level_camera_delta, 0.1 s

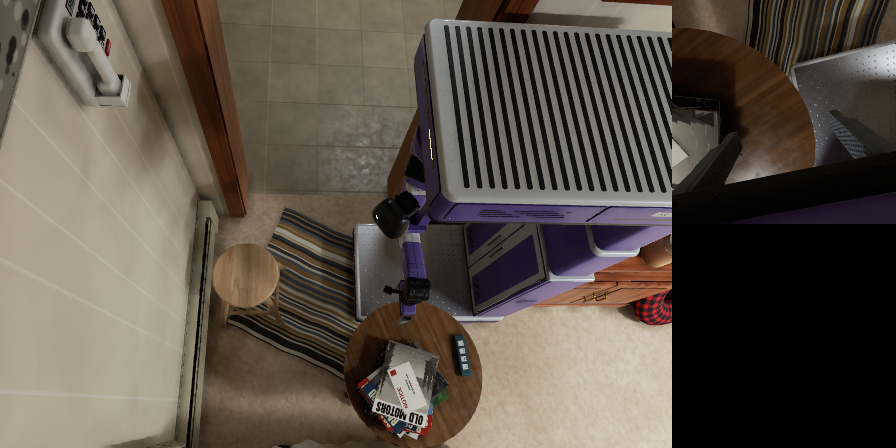R 393 1718 351, 0 100 0, -2 0 100, 110. Camera 2499, 8 93 36, 100 -9 0

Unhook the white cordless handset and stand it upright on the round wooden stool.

R495499500500500501500
